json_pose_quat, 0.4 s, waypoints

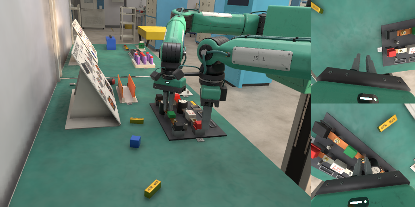R 601 -3 850, 0 0 -100, 77 -64 0, 9. L 561 246 904, 0 0 -100, -36 -93 0, 18. Base. Camera 863 861 1229, -22 -90 -38, -97 22 4
{"right": {"position": [0.601, -0.003, 0.850], "rotation": [0.001, -0.906, -0.423, 0.002], "gripper": 0.009}, "left": {"position": [0.561, 0.246, 0.904], "rotation": [0.001, -0.983, 0.183, 0.000], "gripper": 0.018}, "base": [0.000, 0.000, 0.000]}

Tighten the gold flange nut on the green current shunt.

{"right": {"position": [0.601, -0.002, 0.850], "rotation": [0.001, -1.000, 0.014, 0.000], "gripper": 0.000}, "left": {"position": [0.561, 0.245, 0.904], "rotation": [-0.003, -0.983, 0.181, -0.004]}}
